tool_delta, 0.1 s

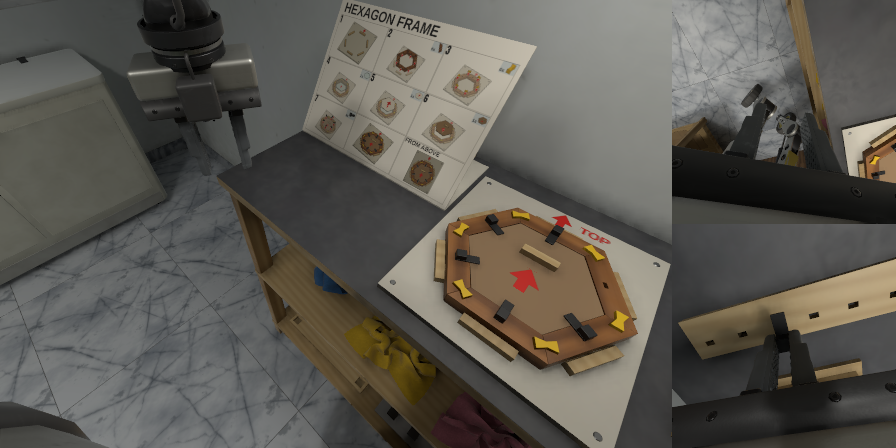R 541 381 -23, 0 100 0, -68 0 73, 13. L -137 235 317, 0 100 0, 96 0 27, 38. Base. Camera 447, 0 74 67, 100 0 0

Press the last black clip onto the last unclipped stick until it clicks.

R490534489501501516487 L500500500 B500500500
